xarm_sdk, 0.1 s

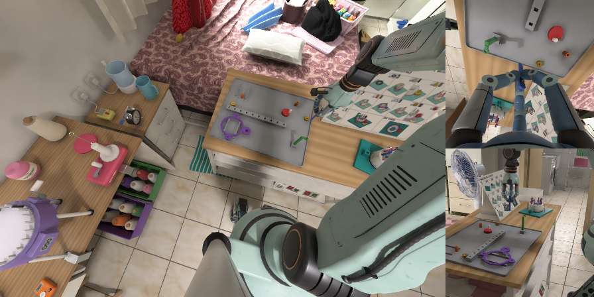R 483 -67 183, 0 1 -100, 96 -27 0, 2, tips 0 -8 146, 9 5 146, -8 5 147. Base. Camera 26 225 704, 35 10 -93, 26 -96 0
arm.set_servo_cartesian([483.1, -67.2, 183.2, 180.0, -0.6, 74.1])
arm.set_gripper_position(13)
arm.move_thumb(0.0, -7.9, 146.3)
arm.move_index(8.8, 4.6, 146.4)
arm.move_middle(-8.2, 4.7, 146.6)
base.move(0.0, 0.0, 0.0)

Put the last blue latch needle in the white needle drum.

arm.set_servo_cartesian([475.7, -127.4, 182.2, 179.7, -0.2, 66.7])
arm.set_gripper_position(0)
arm.move_thumb(0.0, -4.5, 144.6)
arm.move_index(2.9, 2.4, 143.4)
arm.move_middle(-2.2, 2.4, 143.5)
base.move(0.0, 0.1, 0.0)
